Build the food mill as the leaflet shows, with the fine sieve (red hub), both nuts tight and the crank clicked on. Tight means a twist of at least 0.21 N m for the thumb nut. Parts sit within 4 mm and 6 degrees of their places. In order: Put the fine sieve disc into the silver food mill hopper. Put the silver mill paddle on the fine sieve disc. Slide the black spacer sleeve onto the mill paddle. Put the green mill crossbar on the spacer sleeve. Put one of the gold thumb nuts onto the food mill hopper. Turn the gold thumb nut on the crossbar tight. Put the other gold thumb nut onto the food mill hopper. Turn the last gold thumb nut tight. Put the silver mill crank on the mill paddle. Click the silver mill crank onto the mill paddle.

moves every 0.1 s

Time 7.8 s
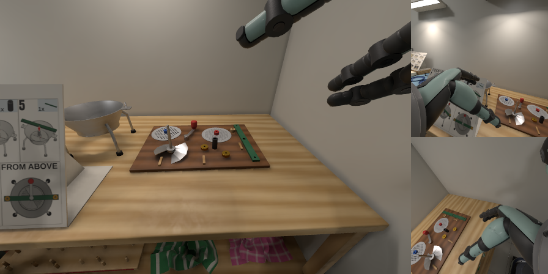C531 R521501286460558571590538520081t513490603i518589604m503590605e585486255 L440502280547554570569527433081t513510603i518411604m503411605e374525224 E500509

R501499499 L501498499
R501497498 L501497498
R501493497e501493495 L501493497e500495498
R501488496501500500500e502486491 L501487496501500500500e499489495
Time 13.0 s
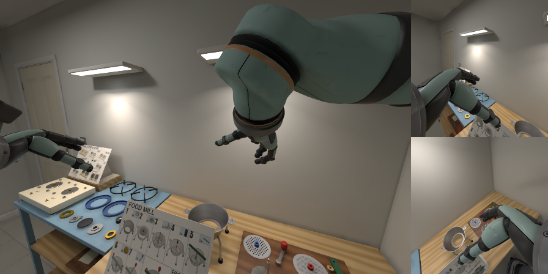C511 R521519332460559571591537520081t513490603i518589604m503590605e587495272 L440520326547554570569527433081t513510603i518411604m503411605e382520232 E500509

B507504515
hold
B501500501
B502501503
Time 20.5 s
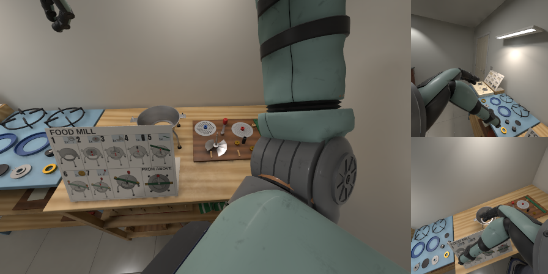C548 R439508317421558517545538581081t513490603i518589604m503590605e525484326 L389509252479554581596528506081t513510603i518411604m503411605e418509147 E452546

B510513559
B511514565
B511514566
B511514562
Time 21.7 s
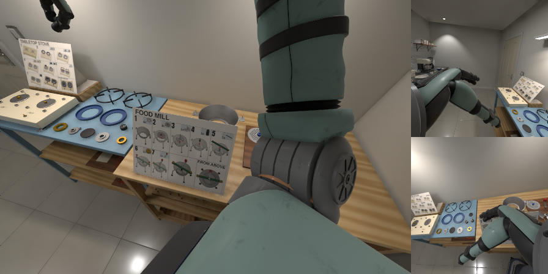C548 R438508317420558517545538581081t513490603i518589604m503590605e523484327 L389508252479554581596528507081t513510603i518411604m503411605e420509146 E452546

B539513500
B527509500
B511504500
hold
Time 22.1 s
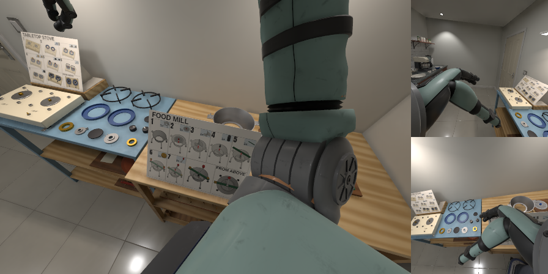C548 R441509316421559517546538581081t513490603i518589604m503590605e530484325 L391510251480555581596526506081t513510603i518411604m503411605e425509144 E452546

hold
hold
hold
hold
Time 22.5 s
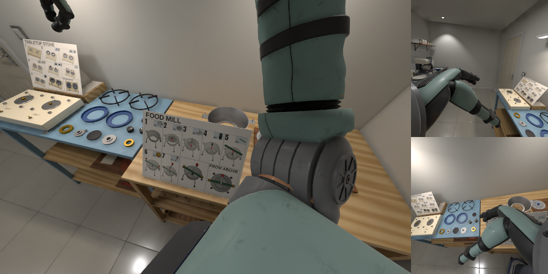C548 R439508317420558517545538581081t513490603i518589604m503590605e522484328 L389509252479554581596528507081t513510603i518411604m503411605e418509147 E452546

hold
hold
hold
hold
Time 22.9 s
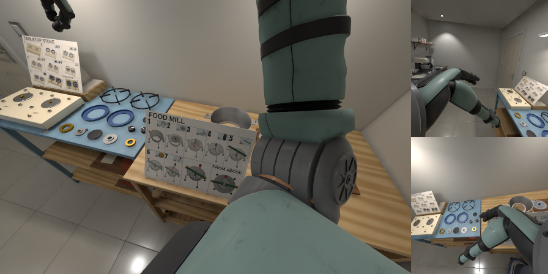C548 R439508316421559517546538581081t513490603i518589604m503590605e525484327 L390509252479554581596527506081t513510603i518411604m503411605e421509145 E452546

R506498499 E497500
L500499501 E478498
R497500502 E449495
E418492
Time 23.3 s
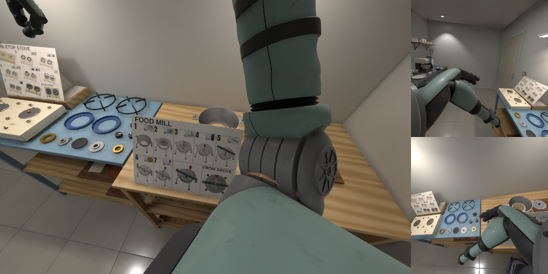C547 R429508308419559507535538586081t513490603i518589604m503590605e512484329 L388509238469554578594527519081t513510603i518411604m503411605e432509136 E444546

E401490
E403490
E425492
hold
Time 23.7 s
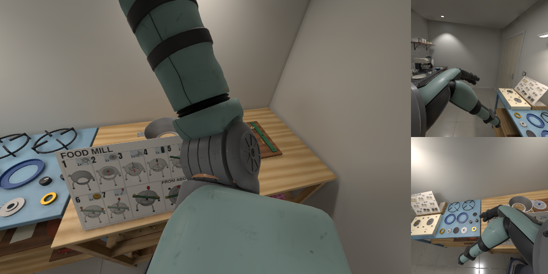C544 R407509274423559476500538593081t513490603i518589604m503590605e476485325 L396510194442554561580527553081t513510603i518411604m503411605e475510117 E422543

hold
hold
hold
hold
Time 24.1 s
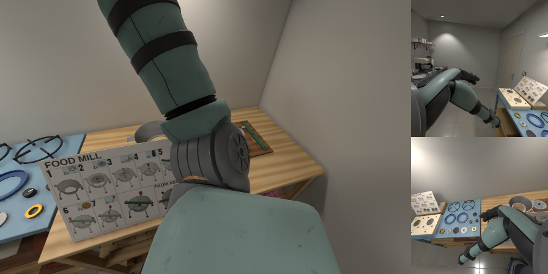C544 R405509271424559473496538593081t513490603i518589604m503590605e473485324 L397510190440554558578527556081t513510603i518411604m503411605e480510116 E420543

hold
hold
R502499502499500500500
R500502504496500499500
R496508507490501496500e497508512
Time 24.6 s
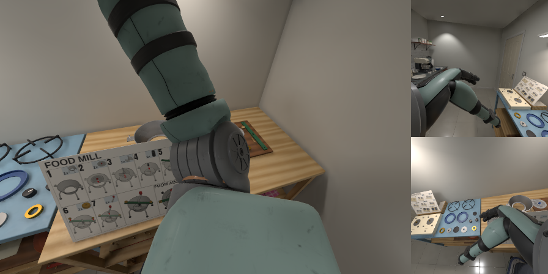C544 R405510271424558472496540592081t513490603i518589604m503590605e472486325 L397510190439554558578527556081t513510603i518411604m503411605e479510116 E420543

R493515512482502494500e497514520
R491521517473504492500e497523530
R490525522464507490500e499531538
R490526526456511488500e505536543 L502498502
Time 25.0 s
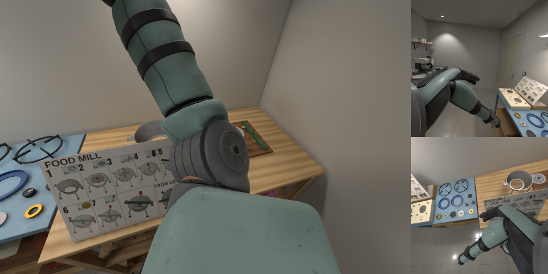C544 R401519277428552454509572569081t513490603i518589604m503590605e471496338 L397510190440554558578527556081t513510603i518411604m503411605e480510116 E420543

R491524531449516487500e513541546
R492519538442523486500e523545547
R492512548437531486500e534546544
R492505561434538485500
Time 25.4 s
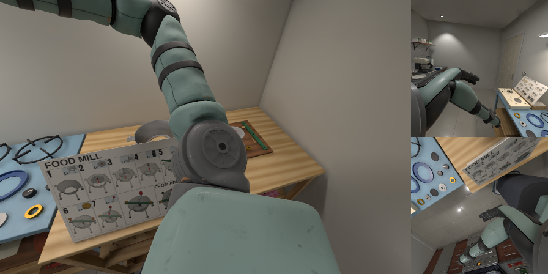C544 R396527293418523448536592484081t513490603i518589604m503590605e481514357 L397510190440554558578527556081t513510603i518411604m503411605e480510115 E420543

R493499576432544486500
R497496592433549487500
R504496606435552489500
R515496613439554492500
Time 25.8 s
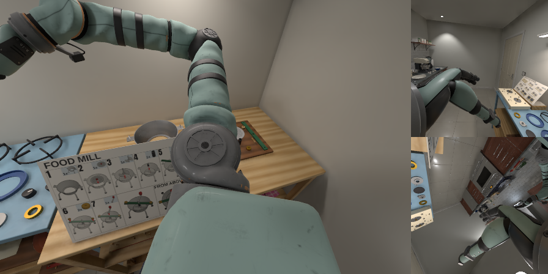C544 R393527333401514502501521402081t513490603i518589604m503590605e506525365 L397510190440554558578527556081t513510603i518411604m503411605e479510115 E420543

R527497614445554495500e558492489
R537497608452553499500e551481481
R545495595460550503500
R549493579467546505500
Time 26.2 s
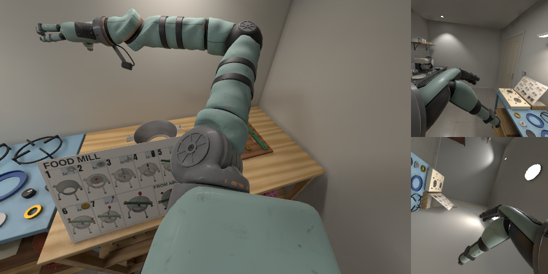C544 R409527382426539554433456440081t513490603i518589604m503590605e528519359 L397510190439554558578527556081t513510603i518411604m503411605e479510115 E420543

R549492564474541506500
R543490547482534506500
R535490533488527506500
R525493521492519504500e503483485
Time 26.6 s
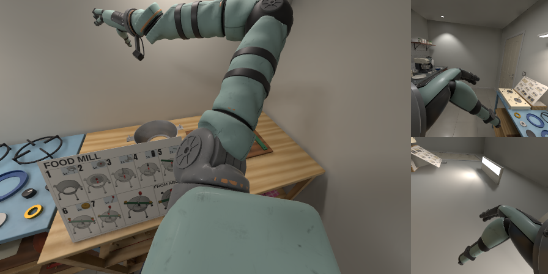C544 R428524405454553571422438496081t513490603i518589604m503590605e535509349 L397510190439554558578527556081t513510603i518411604m503411605e479510115 E420543

R514495511496511502500e500488490
Re499495496
R501498500
hold
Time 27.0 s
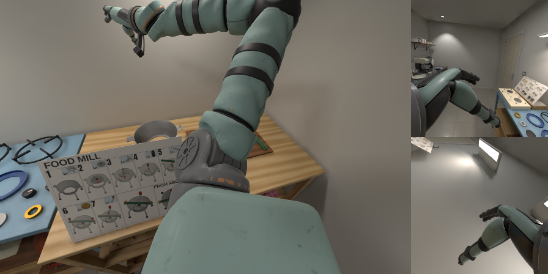C544 R432523408460555573423436506081t513490603i518589604m503590605e535506346 L397510190439554558578527556081t513510603i518411604m503411605e479510115 E420543

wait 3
R500498499
R500497498
hold
R500498499
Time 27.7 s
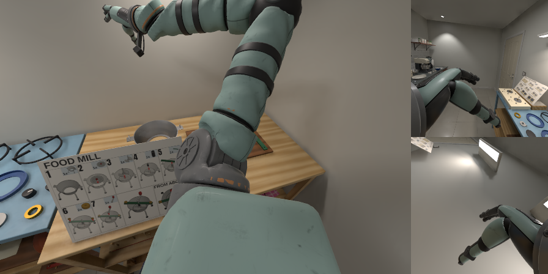C544 R432523408460555573423437505081t513490603i518589604m503590605e535505346 L397510190439554558578527556081t513510603i518411604m503411605e479510115 E420543

hold
hold
R499499499
R494499497501499500500
R486501493502498499500
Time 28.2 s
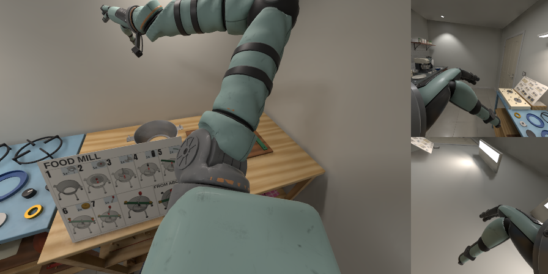C544 R430523407459554574423437504081t513490603i518589604m503590605e534506347 L397510190439554558578527556081t513510603i518411604m503411605e479510115 E420543

R476505489503497497500
R467508486504495496500
R461511483504494497500
R459516480504494497500
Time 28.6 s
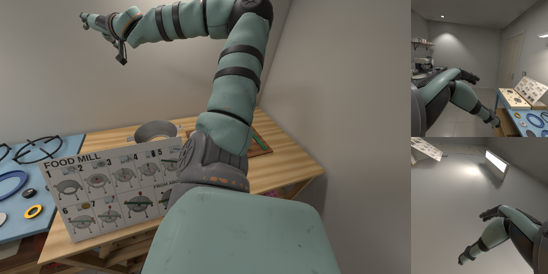C544 R415528401457552574419441495081t513490603i518589604m503590605e525508353 L397510190439554558578527556081t513510603i518411604m503411605e479510115 E420543

R461520480503495497500
R466522483501496497500
R474525490499498498500
R485528500497501498500e484549522
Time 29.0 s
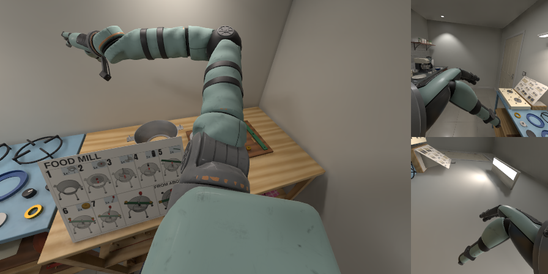C544 R402539395457554572417445492081t513490603i518589604m503590605e515523364 L397510190439554558578527556081t513510603i518411604m503411605e479510115 E420543

R499530512495505498500e492554518
R518534526493510497500e503561514
R537537540491513495500e514562508
R558541552490517493500e525561501
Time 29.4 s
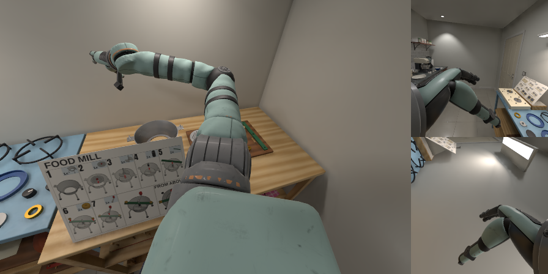C544 R413556409472566570414451512081t513490603i518589604m503590605e516549369 L397510190440554558578527556081t513510603i518411604m503411605e479510115 E420543

R580545558490520492500e536559493
R599547558489522490500e543552486
R616544553489523488500e548543479
R629541544490523487500e549535474
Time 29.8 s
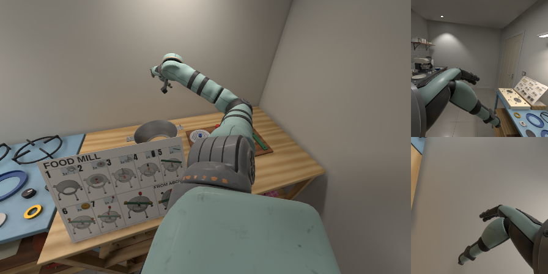C544 R459578433505579561417469546081t513490603i518589604m503590605e534572363 L397510190440554558578527556081t513510603i518411604m503411605e479510115 E420543

R635534530491522487500e549526470
R635526516491521487500e547517468
R627517504492519488500e542511468
R613509494494517489500e536505470
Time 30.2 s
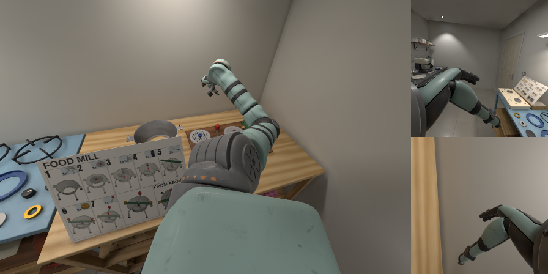C544 R518589439534583545430490571081t513490603i518589604m503590605e555581349 L397510190439554558578527556081t513510603i518411604m503411605e479510115 E420543

R595503488495514490500e530501473
R574499486496511492500e522499478
R551497488497508495500e515499484
R526497493498505497500e508498492
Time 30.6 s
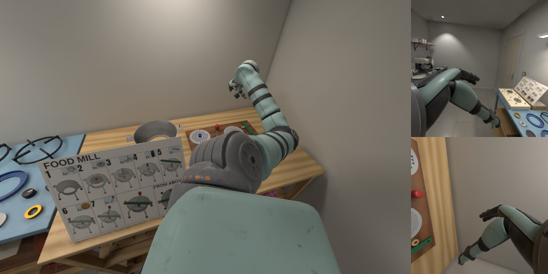C544 R548589433547581535440500580081t513490603i518589604m503590605e565581339 L397510190439554558578527556081t513510603i518411604m503411605e479510115 E420543

R507498498
hold
R497498500
hold
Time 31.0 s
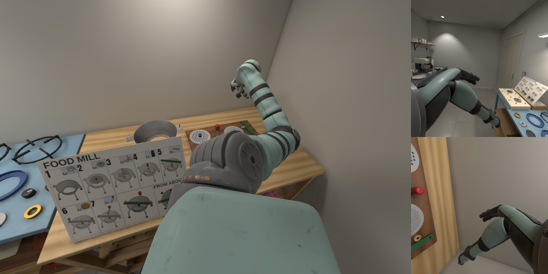C544 R549589433548581534441501581081t513490603i518589604m503590605e566580338 L397510190439554558578527556081t513510603i518411604m503411605e479510115 E420543

hold
hold
R498498499
R497498500
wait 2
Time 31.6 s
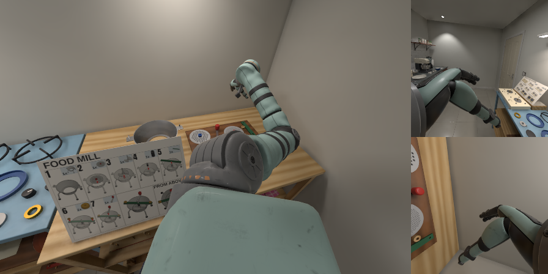C544 R549589433548581534441501581081t513490603i518589604m503590605e566580339 L397510190439554558578527556081t513510603i518411604m503411605e479510115 E420543

hold
R502510496499500505500t500505501i500495501m500494500
R504524494498500510500t500511501i500489501m500489500
R506535493497501514500t500511501i500488501m500488500
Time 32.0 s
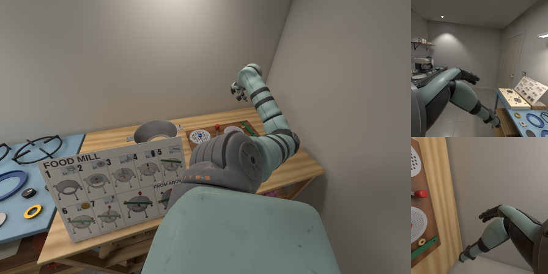C544 R550594432542585533441498581076t513495604i518583605m503584605e566584336 L397510190439554558578527556081t513510603i518411604m503411605e479510115 E420543

R508543492496501517500t500512500i500489500m500488500
R508548492496501517500t500511500i500489500m500488500
R507550492497501515500t500512500i500489500m500488500e490527485
R506549493497501513500t500502500i500497500m500495500e487525488
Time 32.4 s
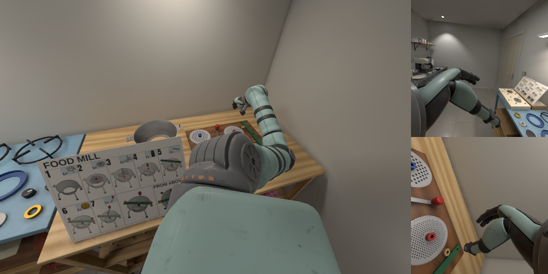C544 R552616429520594527444488582047t513509605i518569606m504569605e563595329 L397510190439554558578527556081t513510603i518411604m503411605e479510115 E420543

R505547494497501511500t500511499i500494499m500497499e487520492
R503539495498500508500t500501500i500497500m500498500e490515495
R502529497499500505500t500504500i500496500m500496500
R501515498t500508499i500494499m500497500
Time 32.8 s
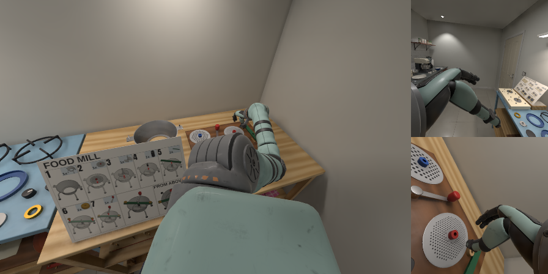C544 R554634427508597524447484583038t513514605i518564605m504565605e559602327 L397510190439554558578527556081t513510603i518411604m503411605e479510115 E420543

Rt502525494i500484496m500492498
Rt500502500i500498500m500499500
R499498499500500500500t500493501i500505501
R499499500499500501500
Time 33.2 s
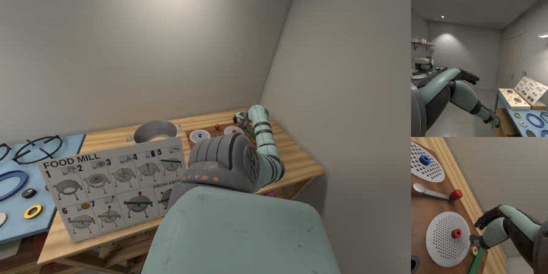C544 R554635427507597524447484583025t513523604i518558605m504561605e559602326 L397510190439554558578527556081t513510603i518411604m503411605e479510115 E420543

R497503501495500501500
R496508502491500502500
R494514503489500504500
R494518503488500504500
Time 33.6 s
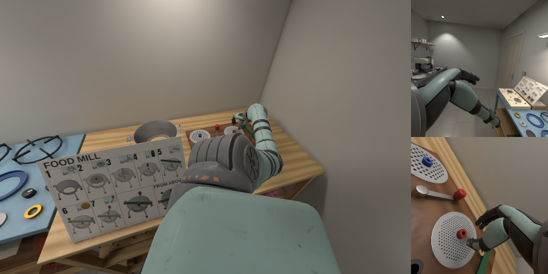C544 R552640427503599512447491584033t513517604i518562605m504562605e557600332 L397510190439554558578527556081t513510603i518411604m503411605e479510115 E420543

R495518502490500503500
R496517500493500502500
R497513500496500501500
R498509500
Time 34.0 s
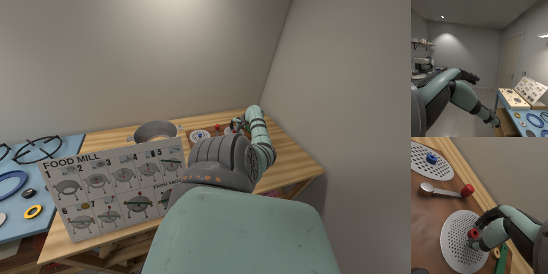C544 R551648427499600500447499585033t513516604i518562605m504562605e554598338 L397510190439554558578527556081t513510603i518411604m503411605e479510115 E420543

R499504499
hold
hold
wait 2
R500499500
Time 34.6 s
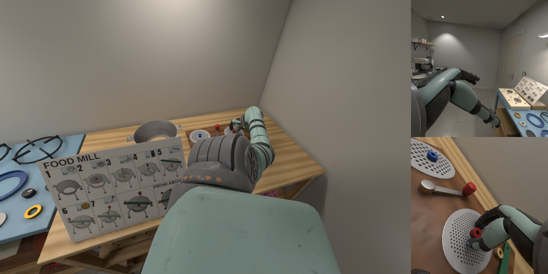C544 R551649427500600500447500585033t513516604i518562605m504562605e553598338 L397510190439554558578527556081t513510603i518411604m503411605e479510115 E420543

hold
hold
hold
Rt500505500i500496500m500495500
hold
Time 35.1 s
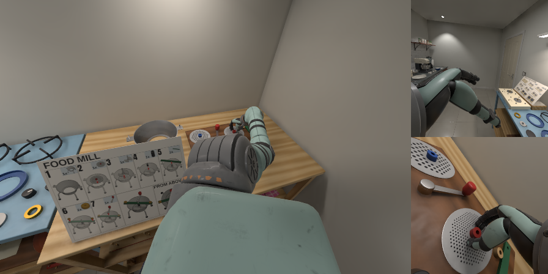C544 R551650428500600500447500585029t513519604i518560605m504560605e553598338 L397510190439554558578527556081t513510603i518411604m503411605e479510115 E420543

Ri500496500m500495500
Rt500504500i500496500m500495500
Ri500496500m500495500
Rt500503500i500496500m500495500
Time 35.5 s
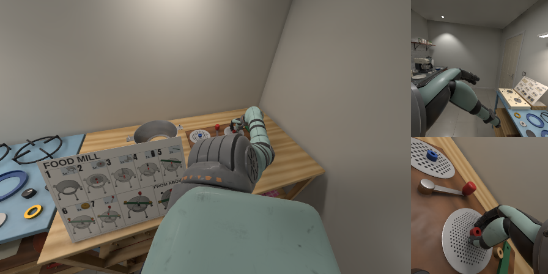C544 R551650428500600500447500585019t513523604i518555605m504554605e553598338 L397510190439554558578527556081t513510603i518411604m503411605e479510115 E420543

Rt500504500i500496500m500495500
Rt499499500i500496500m500495500
Rt500501500i500501500m500499500
Rt500506498i500498499m500499499
Rt501510498i500496499
Ri500496499m500498499
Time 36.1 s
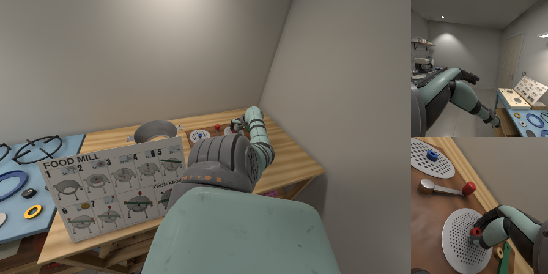C544 R551650428500600500447500585016t513524604i518553605m503552605e553598338 L397510190439554558578527556081t513510603i518411604m503411605e479510115 E420543

R500494499i500496499m500497499
R499487499i500495498
R496478499500499500500t500507498
R492470497500496500500t500505499i499497499
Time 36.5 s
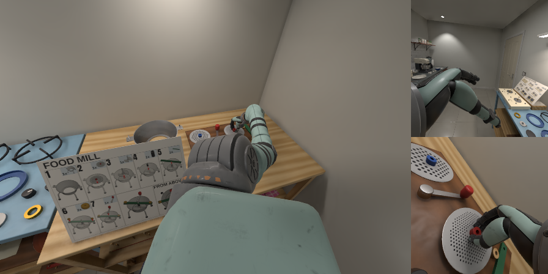C544 R551645427500600500447500585015t513524604i518553605m503552605e555597337 L397510190439554558578527556081t513510603i518411604m503411605e479510115 E420543

R483466493500490500500t500506499
R474466489500485500500t500507498i499496499e505496499
R469469487499482500500t500508498i500495499
R467471487499480500500
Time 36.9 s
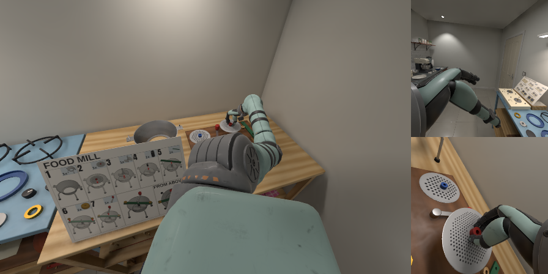C544 R541632423500600500431500572016t513524604i517553605m503552605e558595336 L397510190439554558578527556081t513510603i518411604m503411605e479510115 E420543

R466473487500480500500
R465475487500480501500
R464477486499480501500
R463479485499481500500
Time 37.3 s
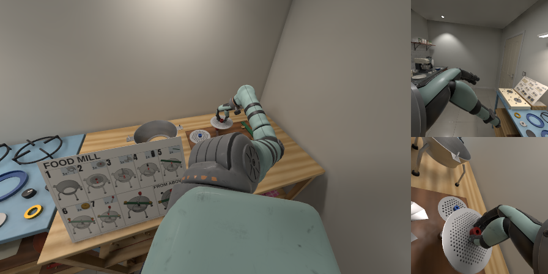C544 R526621418500600500413500549015t513525604i518553605m503552605e558591339 L397510190439554558578527556081t513510603i518411604m503411605e479510115 E420543

R462481485499481501500
R462483485499480501500
R461483485500480501500
R460485485500480501500e488495514
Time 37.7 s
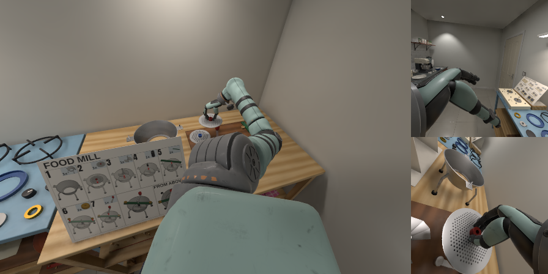C544 R512615412501600500403501526015t513525604i518553605m503552605e557588343 L397510190439554558578527556081t513510603i518411604m503411605e479510115 E420543

R460487485499480500500e486496514
R460488484499481500500
R459489484499481501500
R459490484500480501500
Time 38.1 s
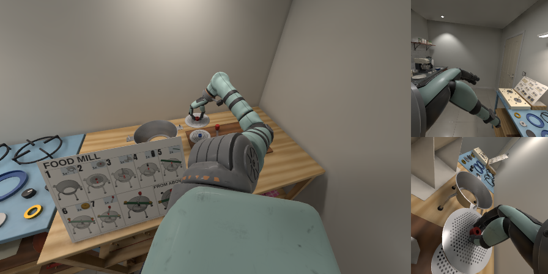C544 R493610405501600499400501493015t513525604i518553605m503552605e551586350 L397510190439554558578527556081t513510603i518411604m503411605e479510115 E420543

R459492484500480501500
R459493484499481501500
R459495484500481501500
R459496484500481501500
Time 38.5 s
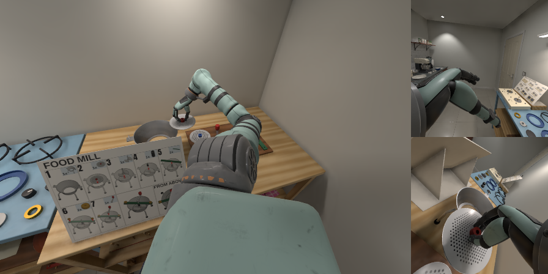C544 R475608398500600499407500464015t513525604i518553605m503552605e541583357 L397510190439554558578527556081t513510603i518411604m503411605e479510115 E420543

R459497483500481501500e468499514
R459499483500481501500
R459503483500481501500
R460507483500482500500
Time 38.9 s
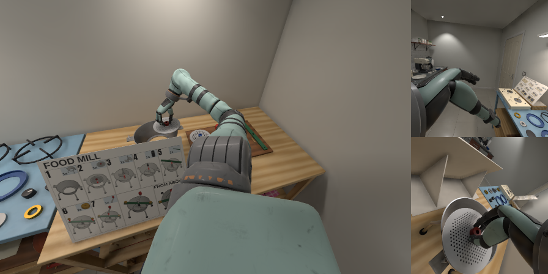C544 R458609391500600499421500439015t513525604i518553605m503552605e527582362 L397510190439554558578527556081t513510603i518411604m503411605e479510115 E420543

R467511486500486500500
R477515490500491501500
R487513494500495501500
R496505497
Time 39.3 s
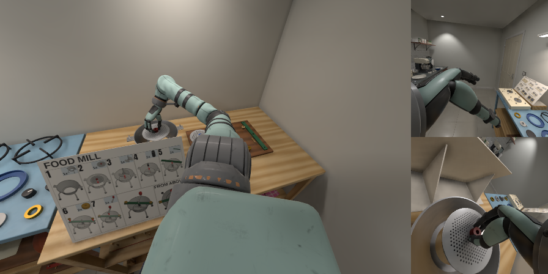C544 R447615387501600499431500427015t513525604i518553605m503552605e517584363 L397510190439555558578527556081t513510603i518411604m503411605e480510115 E420543

hold
hold
hold
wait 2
R501498499
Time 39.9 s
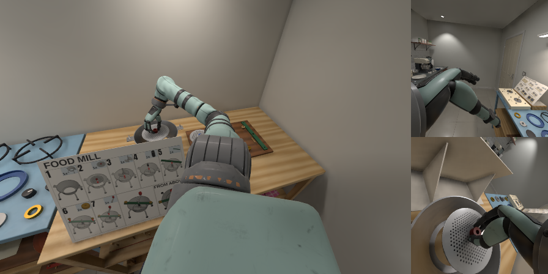C544 R447616387500600499432500427015t513525604i518553605m503552605e516585363 L397510190439554558578527556081t513510603i518411604m503411605e479510115 E420543

hold
hold
R502504499500500501500
R502511499
R502517499500500501500
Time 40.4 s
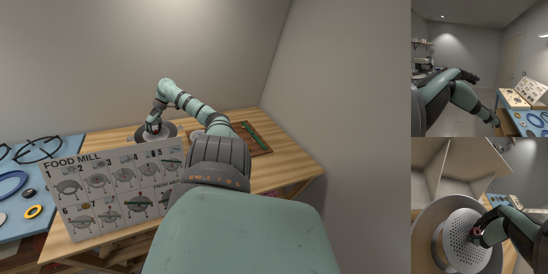C544 R447619387500600499432499427015t513525604i518553605m503552605e517586362 L397510190439554558578527556081t513510603i518411604m503411605e479510115 E420543

R501521499
R500522499e496516491
R500520499
R501516499
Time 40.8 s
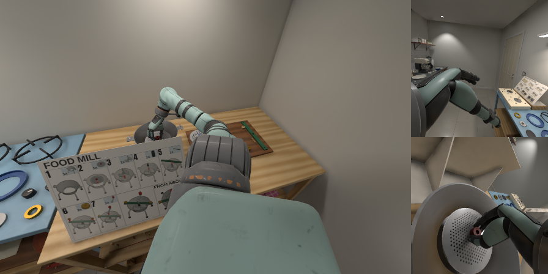C544 R447629387499600499432498427015t513525604i518553605m503552605e515593359 L397510190439554558578527556081t513510603i518411604m503411605e479510115 E420543

R501512498
R500508499
R500505499
R501502499501500500500
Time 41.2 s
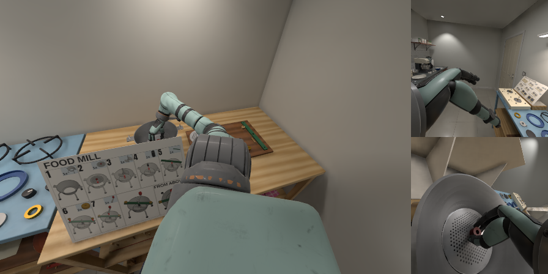C544 R447634387499600499432498427015t513525604i518553605m503552605e514595358 L397510190439554558578527556081t513510603i518411604m503411605e479510115 E420543

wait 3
Rt501505499i500496499
Rt500502500i500499500m500499500
Rt500499500i500501500m500501500
Rt500499500i500501500m500502500
Rt500498500i500502500m500502500
Rt500497500i500503500m500503500
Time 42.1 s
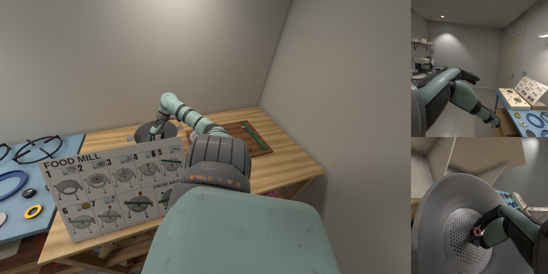C544 R447634387499600499432499427019t513523604i518555605m503554606e514595358 L397510190439554558578527556081t513510603i518411604m503411605e479510115 E420543

Rt500493500i500506500m500507500
Rt500492500m500507500
Rt500492500i500504500
Rt500494500
